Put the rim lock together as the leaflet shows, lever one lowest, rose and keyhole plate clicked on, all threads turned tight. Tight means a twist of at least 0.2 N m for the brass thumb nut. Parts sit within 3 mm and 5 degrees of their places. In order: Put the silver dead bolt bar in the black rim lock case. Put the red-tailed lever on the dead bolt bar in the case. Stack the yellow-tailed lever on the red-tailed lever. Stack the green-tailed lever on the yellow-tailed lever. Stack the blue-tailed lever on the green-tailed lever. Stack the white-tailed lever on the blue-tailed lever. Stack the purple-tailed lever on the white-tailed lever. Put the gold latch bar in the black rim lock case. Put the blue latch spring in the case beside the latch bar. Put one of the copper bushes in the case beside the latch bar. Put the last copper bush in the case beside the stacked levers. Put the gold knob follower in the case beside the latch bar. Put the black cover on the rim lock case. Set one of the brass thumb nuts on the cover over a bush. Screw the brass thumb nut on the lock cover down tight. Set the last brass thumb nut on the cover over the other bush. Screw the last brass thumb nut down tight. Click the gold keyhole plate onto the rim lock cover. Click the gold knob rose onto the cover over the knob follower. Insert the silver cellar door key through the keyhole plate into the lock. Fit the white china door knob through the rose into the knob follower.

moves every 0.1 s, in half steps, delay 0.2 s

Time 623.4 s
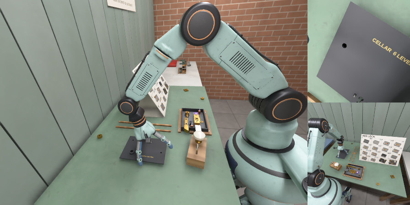C529 R492624364533594493408534520142t500418646i576543643m422544642e530502363

Rt500502501
Ri492497504
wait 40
R498502500t500502500i489496504m509496504
R495502503t500507502i483492506m515493506
R493504504t500509503i480491507m518491507
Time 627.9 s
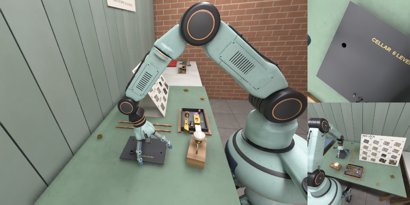C529 R492624364533594493408534520142t500420647i577542643m422543642e530502363

R493504504i480492507m518493507
hold
Rm518496506
Rt500501500
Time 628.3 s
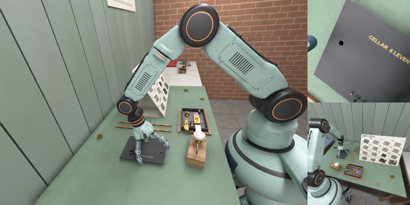C529 R490624364533594493408534519142t500429649i576537644m423538643e530502363

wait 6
R496504501t500508501i469490507m528491507
R495504503t500513502i463486508m534487508
R493504504t500512501i462487507m534488507
R495504503t500507501m534490507
